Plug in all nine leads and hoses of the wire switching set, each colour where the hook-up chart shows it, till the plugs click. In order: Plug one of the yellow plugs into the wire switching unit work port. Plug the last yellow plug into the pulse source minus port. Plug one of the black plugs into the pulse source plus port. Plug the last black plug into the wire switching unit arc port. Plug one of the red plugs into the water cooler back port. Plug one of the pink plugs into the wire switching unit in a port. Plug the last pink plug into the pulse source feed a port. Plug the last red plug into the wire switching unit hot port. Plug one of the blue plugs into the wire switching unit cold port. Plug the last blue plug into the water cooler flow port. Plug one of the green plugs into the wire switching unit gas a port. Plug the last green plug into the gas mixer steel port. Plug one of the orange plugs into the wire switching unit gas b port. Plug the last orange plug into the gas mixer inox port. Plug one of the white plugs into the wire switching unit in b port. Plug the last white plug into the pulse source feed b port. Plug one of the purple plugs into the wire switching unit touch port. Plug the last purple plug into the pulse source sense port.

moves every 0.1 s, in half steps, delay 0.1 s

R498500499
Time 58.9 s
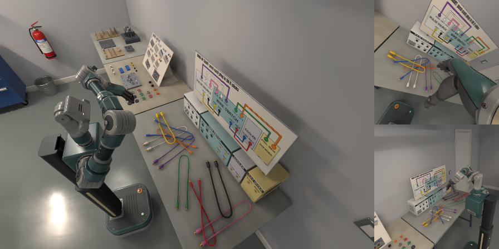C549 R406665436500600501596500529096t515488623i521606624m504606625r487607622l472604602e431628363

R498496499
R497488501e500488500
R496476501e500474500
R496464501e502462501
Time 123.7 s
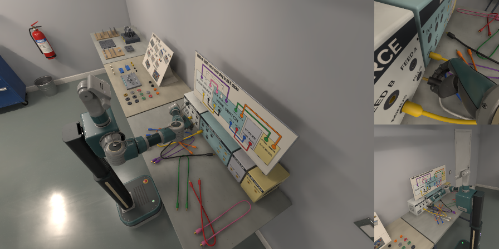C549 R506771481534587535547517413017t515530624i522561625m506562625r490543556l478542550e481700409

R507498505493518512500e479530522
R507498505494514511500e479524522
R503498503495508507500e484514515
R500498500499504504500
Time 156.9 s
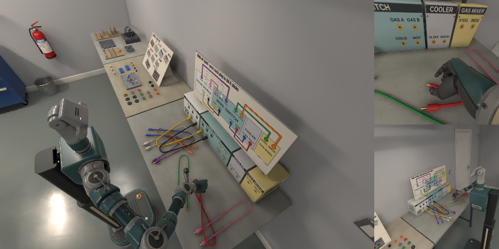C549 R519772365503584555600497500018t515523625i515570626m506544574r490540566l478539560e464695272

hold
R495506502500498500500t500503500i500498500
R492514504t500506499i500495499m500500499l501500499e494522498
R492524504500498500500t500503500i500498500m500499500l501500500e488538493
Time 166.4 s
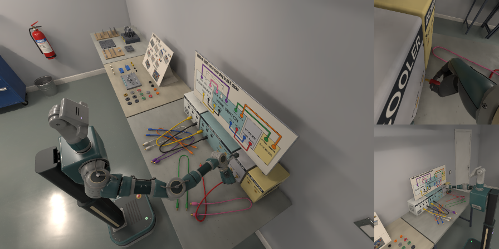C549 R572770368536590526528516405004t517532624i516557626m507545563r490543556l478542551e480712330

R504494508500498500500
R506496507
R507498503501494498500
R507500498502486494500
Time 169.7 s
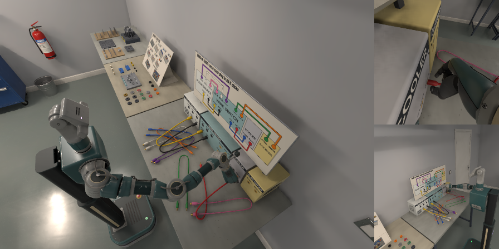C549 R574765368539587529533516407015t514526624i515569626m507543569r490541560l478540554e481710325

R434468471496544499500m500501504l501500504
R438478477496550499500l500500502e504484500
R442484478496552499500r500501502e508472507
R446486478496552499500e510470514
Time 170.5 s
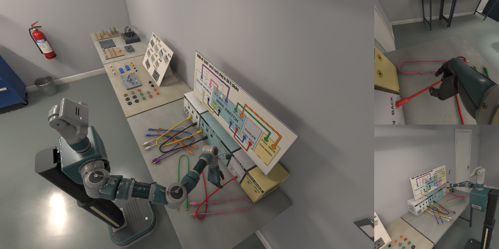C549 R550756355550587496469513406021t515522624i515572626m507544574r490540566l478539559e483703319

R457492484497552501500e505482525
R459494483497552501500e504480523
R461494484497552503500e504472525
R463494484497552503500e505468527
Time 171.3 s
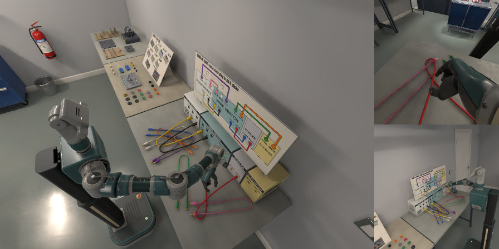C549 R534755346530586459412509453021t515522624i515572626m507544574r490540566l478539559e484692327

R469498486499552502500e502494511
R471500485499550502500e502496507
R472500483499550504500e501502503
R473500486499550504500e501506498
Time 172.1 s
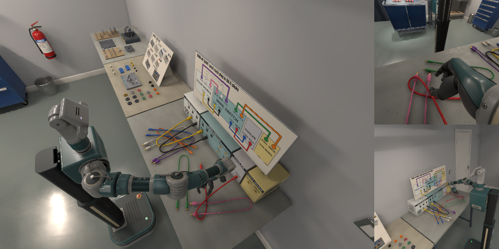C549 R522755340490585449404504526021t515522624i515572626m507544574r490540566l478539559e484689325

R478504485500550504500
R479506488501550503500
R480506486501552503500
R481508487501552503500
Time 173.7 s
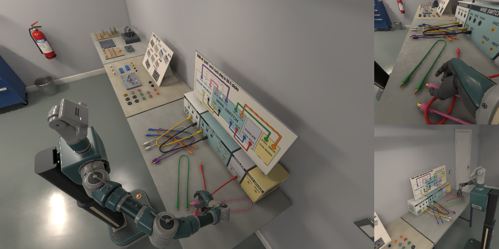C549 R510772333445584500495497600021t515522624i515572626m507544574r490540566l478539559e473697285

R496498500
hold
hold
R496500500500502500500i500499500
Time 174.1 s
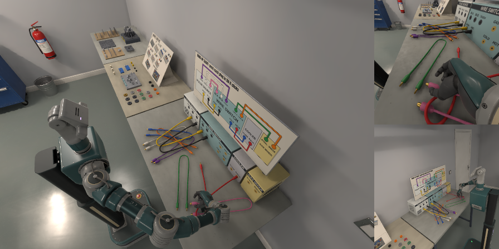C549 R510772333445584500495497600021t515522624i515572626m507544574r490540566l478539559e473697285

R495504496500504500500t500502500i500497500
R493512491500504500500t501511498i501489498m500500499r500500499l501500499
R492520493t500502500i500498500m499500501r500500501l501500500
R494528498t500510498i501490498m500500499r500500499l500500499
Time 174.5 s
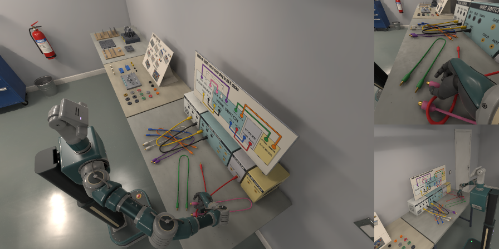C549 R510774332445584501497497600012t515528623i516565625m507544573r490540565l479539559e473697285

R497528503t499497501i499504501m500500501r500500501l500500501
R497522503
R496512500t499494501
Rt500496501i500502500
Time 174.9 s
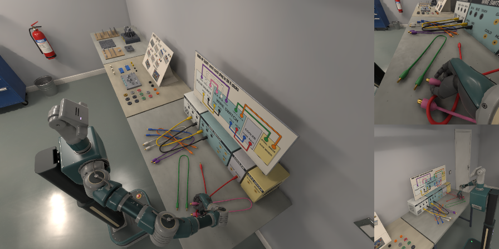C549 R510779332445584501497497600013t515527624i515568625m507544574r490540566l479539560e473700287

Rt500496501
R496502499500502500500
hold
Rt500497500
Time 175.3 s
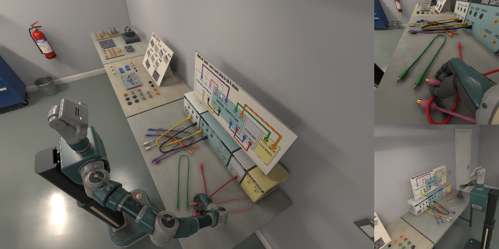C549 R510780332446584502498497600016t515525625i515569625m507544574r490540566l479539560e473701287

hold
hold
Rl501501499
R494502498t500505500i500495500
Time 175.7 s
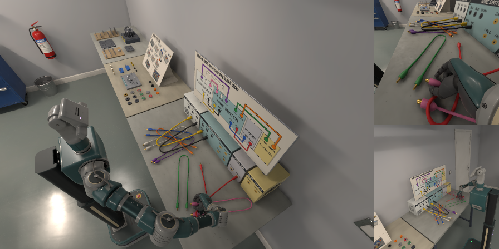C549 R510780332446584502498497600016t515525624i515569625m507544574r490540566l479539560e473701287

Rl500500499
Rt500505500i500495500l500499500
Rt499505500i500495500
Rt499505500i500495500
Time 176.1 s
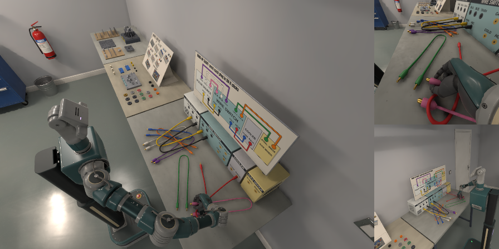C549 R510780332446584502498497600009t516529625i515564625m507544574r490540566l479539559e473701286

Rt499500500i501495500
Rt500516495i502484495m500500499r500500499l500500499
Rt502532487i506470486m500500497r500500497l500500498
Rt504543478i508461477l501500497
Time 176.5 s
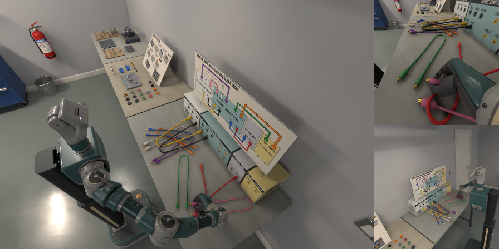C549 R510780332446584502498497600006t516530625i515560626m507544574r490540566l479539559e473701286

Rm500500497r500500497
Rm500500497r500500497l501501497
Rm500500497r500500497
R496498500t504541479i508461477m500500497r500500497l500500498
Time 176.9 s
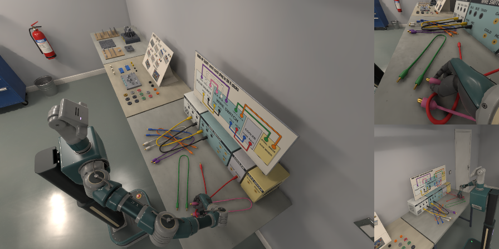C549 R510780332446584502498497600004t517532624i516560626m507544570r490540562l479540556e473701286

R496494500m500500497r500500497l500500498
R496492499t504539481i508463479m500500497l500500498
Rt503536483i507466482m500500497r500501497l500501498
Rt502528489i505473488m500500497l500501498
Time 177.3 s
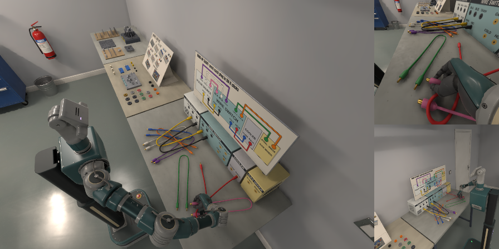C549 R510779332445584502498497600005t516532624i516560626m507544566r490540559l479540553e473700286

Rt501522493i504479492m500500497r500501498l500501498
Rm500501498r499501499
Rl500501499
hold
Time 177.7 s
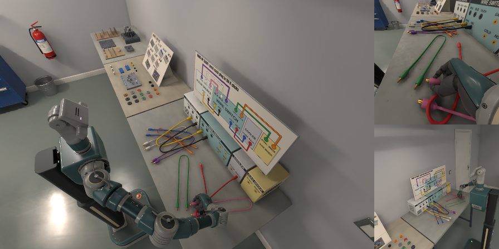C549 R510779332445584502498497600006t515532625i518560626m507545563r490541556l478541551e473700286

R495486507500496500500r500502499
R491466518497490501500
R490446528495480502500
R489438534490470503500
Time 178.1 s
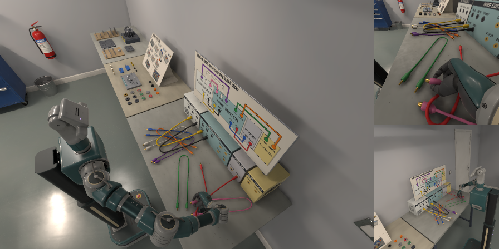C549 R509775334445583498493498600006t514532625i518560626m507545563r490543556l478542551e473699286

R491440537488462504500t504526490i502475489
R492444538488458504500t504530487i503471486
R493448536488456504500t505534485i505467484
R492452533486456503500t505538482i507464481
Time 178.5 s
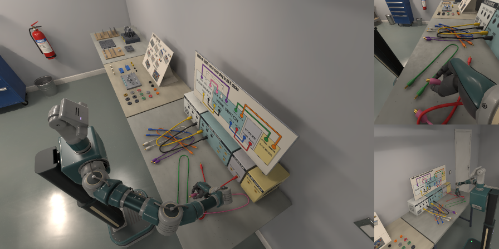C549 R508763341446581476465505594005t514532625i515560626m507545563r490543556l478542551e478694295

R490454533487456501500t505541479i508461477e521472570
R491454531487456500500t504534485i506467483e518474566
R491454531488456498500t504528489i505472487m500500499e514476561
R489458530488456498500t503523491i504476490
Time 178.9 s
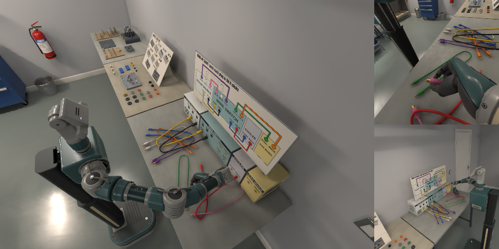C549 R507753346458577453437513577005t513532625i516560626m507545563r490543556l478542551e482688308

R490458528488456498500t503523492i504478491
R490458528489456496500t502522492
R490456528489456494500i503478491m500500501
R488456527489456494500t505523492i496478491
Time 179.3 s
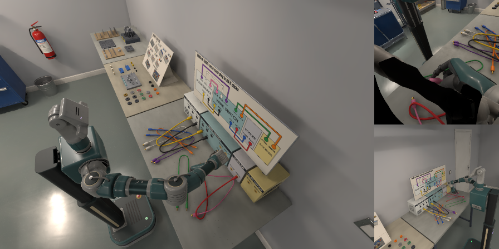C549 R507744351478573436417520552003t511533624i525558626m507545562r490543556l478542551e484682318

R488456526489456494500t509520494i495480492
R491456524490456492500e496462539
R491456524492456493500t512519494i491481491e492454538
R489454524495456492500t513519493i494479490e491448535
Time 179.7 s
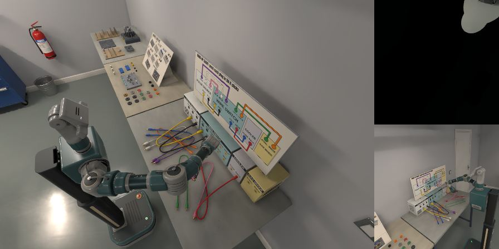C549 R506735356504569428406528521002t509535624i526558626m507545563r490543556l478542551e484675326

R489452524495458492500t513520493i492479490e490452528
R490452522495458492500t513520493i489480490e489456524
R490452520496456492500t515520493e487458517
R490450520496456492500e485456512
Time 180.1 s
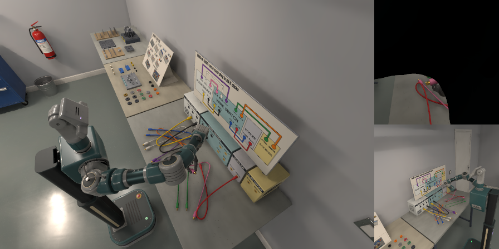C549 R506725361531565431406533489004t511533624i523559626m507545563r490543556l478542551e482664332

R490448520498456493500i498479491e481448512
R490446520498456493500e476440512
R491444518499456491500t502526490i498477490e475444504
R491444518500456494500t501524491i496478490e479452494
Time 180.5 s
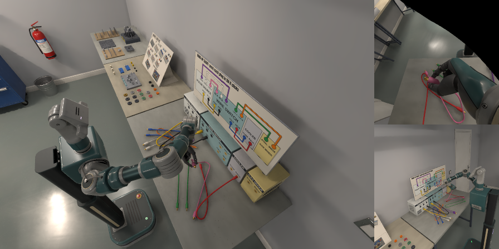C549 R505714366556562444417538459006t522531625i524559626m507545563r490543556l478542551e477653334

R494440517501456496500i495477490e474450490
R494436515501456496500e466440489
R494432515501456496500t505523491i497478490e466444481
R494428515501456496500t503523492i504481493
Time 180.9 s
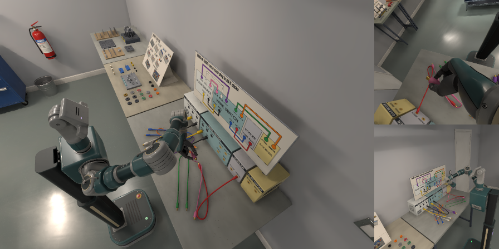C549 R505701370573560466436541435006t521532625i515560626m507545563r490543556l478542551e471641332

R495426513501454498500t500527490i504477490
R497422514499454497500t498525491i504477491e470462465
R497416514498456499500t497522493i500478491e457450467
R498410512496456499500t501522492i493476489e454452464
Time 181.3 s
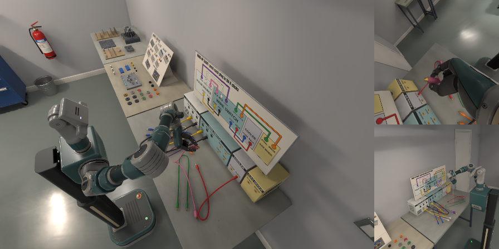C549 R506685374581559493462542418004t517533625i529559626m507545563r490543556l478542551e465632325

R496402511494456498500t508520493e460466458
R498396510494456500500i500477490e467476456
R501388509492456499500t507524491i502476490e468478458
R500382506489458496500t504529488i504473488e469478463
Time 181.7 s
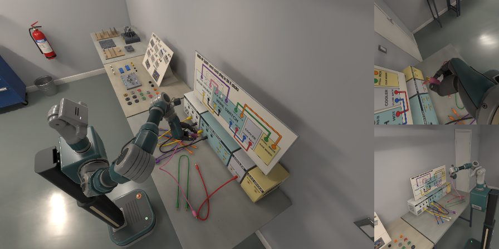C549 R506664377579559517491539408006t520532625i516560626m507545563r490543556l478542551e456623317

R498378506488462493500t501532486i506470486e469480469
R499378504486464493500t500535483i507467483e470482478
R499378504485466490500t499538481i508463480e470484483
R497378501485470488500t500541478i509460476e470482489
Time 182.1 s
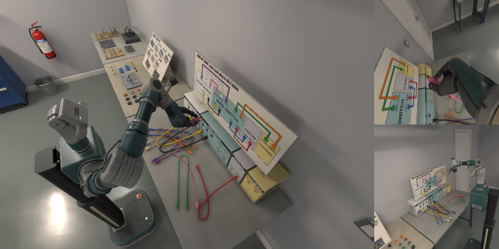C549 R506638378574558533519529406004t522533625i515560626m507545563r490543556l478542551e449619310

R496378499486474486500t499541478e479486494
R497378497484476486500
R498382495485478484500t499540479i509459475
R496386494485480482500
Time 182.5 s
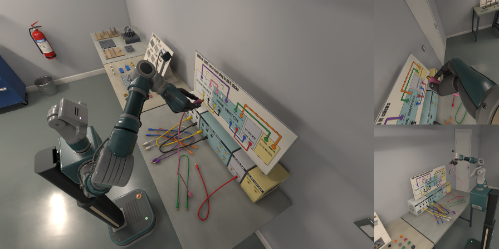C549 R506612378572556541539516409004t520534624i515561626m507545563r490543556l478542551e444615310

R496394494488482481500
R496404494490486481500t499539479i509458474
R497430497492490486500
R496464500
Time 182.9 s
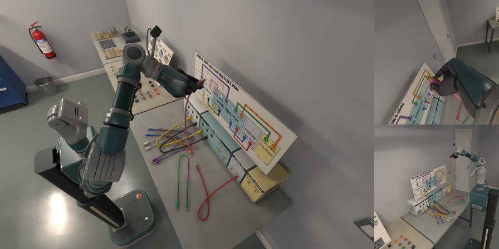C549 R506591376574550545550503414004t517534624i515562626m507545563r490543556l478542551e439612311

hold
R497498501501500498500
hold
hold
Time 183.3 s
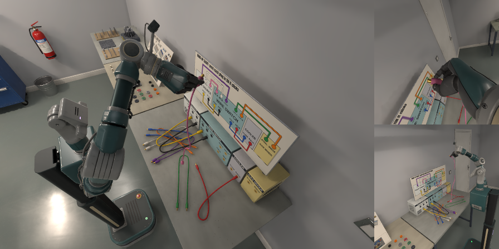C549 R507588376574550545552502414003t509535623i516562626m507545563r490543556l478542551e438611312

hold
Rt514537481i508457474
hold
hold
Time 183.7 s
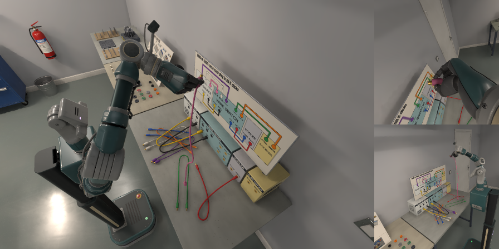C549 R507588376574549546552502414002t504536623i517561626m507545563r490543556l478542551e438611312

Rt517537481
R492500504
hold
Rt517538481i507459476
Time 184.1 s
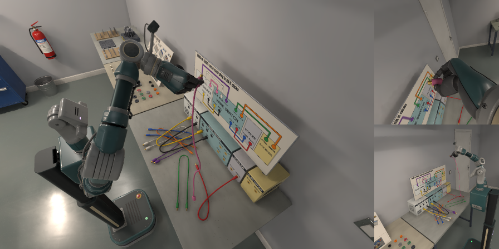C549 R506588376574549546552502414002t506536623i517561626m507545563r490543556l478542551e438611312

hold
hold
hold
B500506500
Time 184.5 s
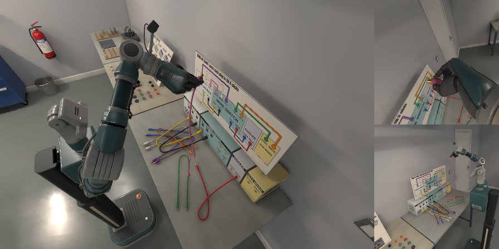C549 R506588376574549546552502414003t510535624i517561626m507545563r490543556l478542551e438611312

B500515500
B500527500
B500537500
Rt509540479i509458475 B500547500
